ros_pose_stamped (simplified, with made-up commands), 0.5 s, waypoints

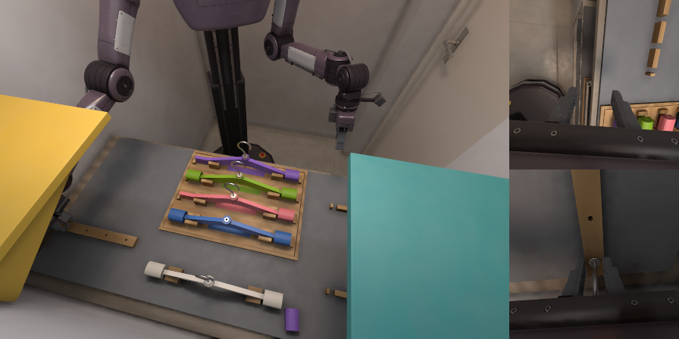R 464 -621 916, -8 -15 -99, 88 -47 0, 24. L 452 278 1003, 27 0 -96, 85 -47 24, 48. Base. Camera 853 -120 1595, -52 14 -84, 26 96 -1
right_pose: {position: {x: 0.4642, y: -0.6212, z: 0.9159}, orientation: {x: 0.853, y: 0.515, z: -0.073, w: 0.044}}
right_gripper: {position: 0.0239}
left_pose: {position: {x: 0.4519, y: 0.2781, z: 1.0027}, orientation: {x: 0.850, y: 0.510, z: 0.117, w: 0.071}}
left_gripper: {position: 0.0479}
base: {forward: 0.0000, left: 0.0000, turn_left: 0.000}

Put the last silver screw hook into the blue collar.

right_pose: {position: {x: 0.4569, y: -0.6354, z: 0.9112}, orientation: {x: 0.851, y: 0.518, z: -0.073, w: 0.044}}
right_gripper: {position: 0.0000}
left_pose: {position: {x: 0.4522, y: 0.2793, z: 1.0021}, orientation: {x: 0.849, y: 0.510, z: 0.116, w: 0.072}}
base: {forward: 0.0003, left: 0.0003, turn_left: 0.000}
